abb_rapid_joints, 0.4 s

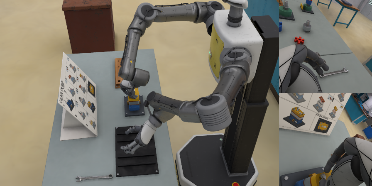R joints 103 12 -105 75 -94 92 -57, 568 40 115, -15 -16 -98, 69 -72 1, 6, tips 17 34 123, 18 67 124, 7 47 77, -10 44 69. L joints 81 83 -99 127 -153 72 7, 596 383 157, 76 -27 -59, -18 -96 21, 68, tips 12 -9 134, 26 -93 135, 7 -93 135, -11 -44 71. Torso joints 764. Base. Camera 554 1336 1279, -2 -75 -66, -100 6 -3
T_ROB_R: MoveAbsJ [103.3,12.0,-104.7,74.7,-94.3,92.3,-56.9], vmax, fine, tool0;
T_ROB_R: g_MoveTo 6.0;
T_ROB_R: Set_thumb [17.0,34.4,122.7];
T_ROB_R: Set_index [18.2,66.6,123.8];
T_ROB_R: Set_middle [7.3,46.6,77.1];
T_ROB_R: Set_ring [-10.5,43.8,68.9];
T_ROB_L: MoveAbsJ [80.8,82.7,-99.4,126.8,-153.3,72.0,7.3], vmax, fine, tool0;
T_ROB_L: g_MoveTo 67.7;
T_ROB_L: Set_thumb [11.7,-8.7,133.9];
T_ROB_L: Set_index [25.8,-92.5,135.5];
T_ROB_L: Set_middle [7.3,-92.6,135.1];
T_ROB_L: Set_ring [-10.7,-43.6,71.2];
Set_torso [764.5];
Set_base [0.0,0.0,0.0];

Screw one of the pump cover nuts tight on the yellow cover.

T_ROB_R: MoveAbsJ [107.0,18.1,-106.9,92.3,-109.8,75.5,-73.0], vmax, fine, tool0;
T_ROB_R: g_MoveTo 6.5;
T_ROB_R: Set_thumb [17.3,34.4,121.8];
T_ROB_R: Set_index [18.3,65.9,123.7];
T_ROB_R: Set_middle [6.3,46.6,79.8];
T_ROB_R: Set_ring [-10.5,43.8,70.8];
T_ROB_L: MoveAbsJ [80.6,82.6,-99.5,126.5,-153.5,71.9,7.3], vmax, fine, tool0;
T_ROB_L: g_MoveTo 68.0;
T_ROB_L: Set_thumb [11.5,-8.2,133.8];
T_ROB_L: Set_index [25.7,-92.6,135.5];
T_ROB_L: Set_middle [7.2,-93.4,135.1];
T_ROB_L: Set_ring [-10.8,-43.2,70.6];
Set_torso [765.7];
Set_base [0.1,0.0,0.0];
